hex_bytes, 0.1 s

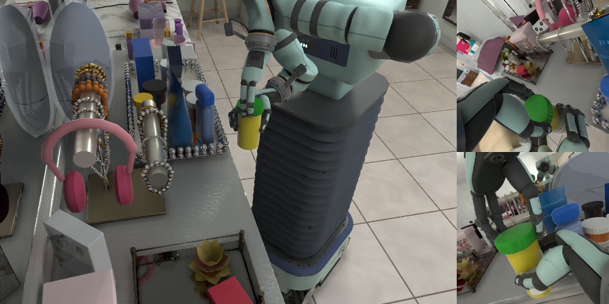R 63 531 743, -16 42 -89, -98 -1 17, 42, tips 13 12 104, 17 66 105, 3 68 105. L 59 473 746, 2 100 1, 17 -1 98, 50, tips 14 -11 105, 18 -73 107, 3 -74 105. Camera 648, 2 63 77, 100 -3 0

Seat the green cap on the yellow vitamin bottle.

800800800800800800A8C8008008008008008008008008007FC8028008047FC8B8909800800800800800800800800800
